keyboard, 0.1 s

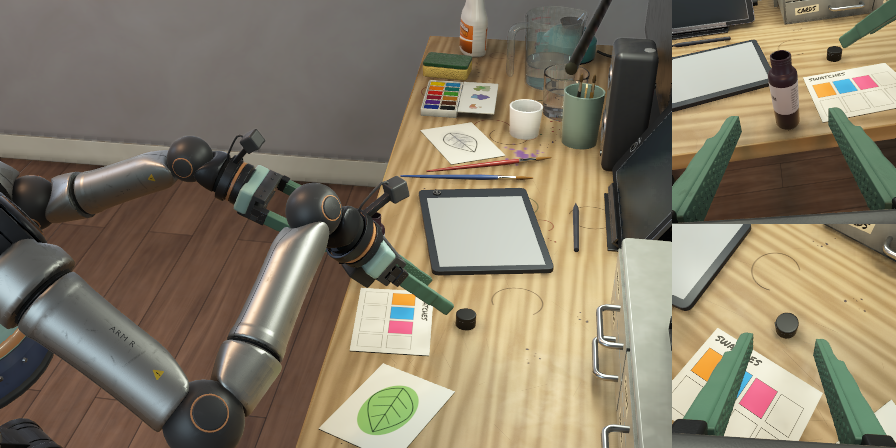R 117 772 1130, 67 70 26, 36 1 -93, 54. L -19 769 1295, 89 38 -24, -26 0 -97, 79. Camera 837, -1 51 86, 100 1 0

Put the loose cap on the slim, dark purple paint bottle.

R> d8 f7 w3 x7 L> d11 f4 s3 x14
